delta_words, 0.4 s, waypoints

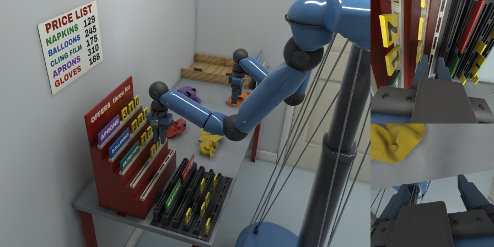R 273 885 1634, 0 100 0, 34 0 94, 94. L -95 853 1203, -1 100 0, 94 0 -34, 18. Base. Camera 1097, 1 54 84, 100 -1 0

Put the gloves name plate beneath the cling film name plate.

R right 0 L right 108 down 118 near 14 tipaway 0 B500500500
